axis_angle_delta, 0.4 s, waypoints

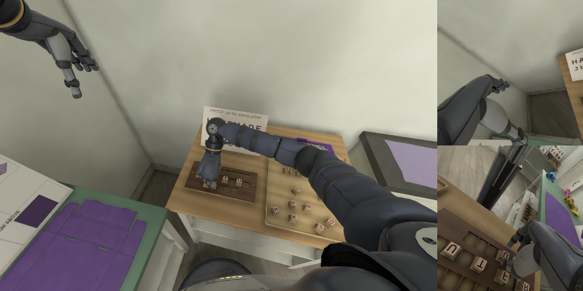R 436 -65 64, 0 0 -100, -90 44 0, 14, tips 15 26 124, 15 67 125, 7 43 67, -10 41 59, -22 40 53. L 537 203 474, 0 0 -100, -100 0 0, 96, tips 15 12 123, 21 -106 124, 4 -106 125, -13 -107 122, -28 -104 102. Base. Camera 126 -16 666, 63 -13 -77, -21 -98 0

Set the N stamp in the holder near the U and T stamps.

right position: -8.6 -12.4 2.0; rotation: -0.01 0.00 -1.00 9.8; gripper: 1.7; thumb: 0.0 -0.2 0.1; index: -0.1 0.1 0.0; middle: -0.1 -0.1 0.6; ring: 0.0 -0.1 0.7; little: 0.1 -0.1 0.6
left position: 0.0 0.0 0.0
base: 0.0 0.0 0.0
